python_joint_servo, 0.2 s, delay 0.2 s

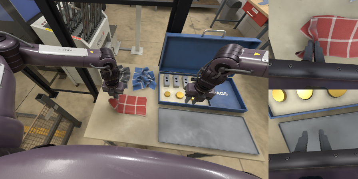R joints 116 51 -129 114 -67 7 -28, 435 -247 132, 0 0 -100, -6 -100 0, 26. L joints 95 37 -115 102 -67 -1 -28, 454 159 67, 0 0 -100, -5 -100 0, 3. Torso joints 768. Base. Head 7 56. Camera 127 8 647, 56 7 -83, 12 -99 0
right.servo_j([2.019, 0.894, -2.244, 1.984, -1.172, 0.127, -0.491])
right.gripper.move(0.026)
left.servo_j([1.658, 0.643, -2.011, 1.786, -1.174, -0.011, -0.497])
left.gripper.move(0.003)
torso.move(0.768)
base.move(0.000, 0.000, 0.000)
head.move(0.121, 0.969)

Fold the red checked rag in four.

left.servo_j([1.663, 0.630, -2.007, 1.784, -1.188, -0.007, -0.486])
left.gripper.move(0.000)
base.move(0.000, 0.000, 0.001)
